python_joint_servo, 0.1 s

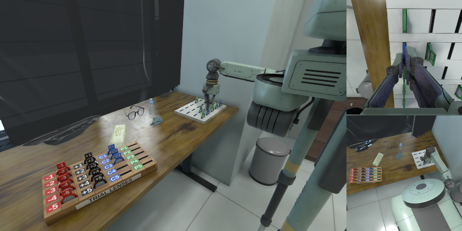R joints 102 93 -83 109 -85 96 -77, 546 -349 64, 0 0 -100, 99 -10 0, 3. Torso joints 579. Base. Camera 237 523 451, 49 -75 -44, -83 -55 2
arm.servo_j([1.777, 1.625, -1.447, 1.895, -1.481, 1.670, -1.344])
arm.gripper.move(0.003)
torso.move(0.579)
base.move(0.000, 0.000, 0.000)

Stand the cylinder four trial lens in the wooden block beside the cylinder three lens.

arm.servo_j([1.776, 1.641, -1.429, 1.893, -1.461, 1.683, -1.342])
arm.gripper.move(0.000)
